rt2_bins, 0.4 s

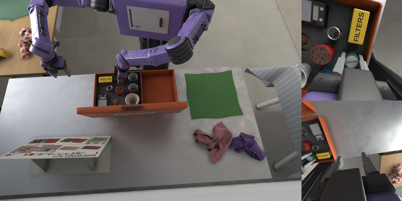R 410 -402 213, 0 0 -100, 26 -97 0, 59. L 300 -145 52, 7 -25 -97, -97 -26 0, 39. Base. Camera 858 156 1111, -39 -8 -92, -19 98 -1

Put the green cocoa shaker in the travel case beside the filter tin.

0 128 128 128 128 128 128 94 128 128 128 127 129 128 108 128 128 128
